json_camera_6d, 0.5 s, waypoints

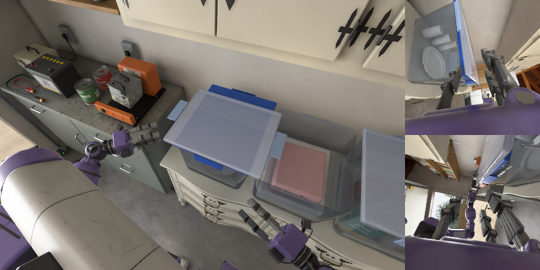R 155 231 633, -67 -59 46, 3 59 81, 52. L -205 0 857, 95 -27 15, -3 -58 -81, 52. Camera 981, -4 -59 -81
{"right": {"position": [0.155, 0.231, 0.633], "rotation": [0.744, -0.556, 0.371, 0.035, 0.587, 0.809], "gripper": 0.052}, "left": {"position": [-0.205, 0.000, 0.857], "rotation": [-0.310, -0.769, 0.559, -0.035, -0.579, -0.815], "gripper": 0.052}}

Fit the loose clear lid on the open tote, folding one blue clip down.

{"right": {"position": [0.155, 0.231, 0.633], "rotation": [0.744, -0.556, 0.371, 0.035, 0.586, 0.809], "gripper": 0.052}, "left": {"position": [-0.150, -0.004, 0.876], "rotation": [-0.311, -0.768, 0.559, -0.033, -0.580, -0.814], "gripper": 0.052}}
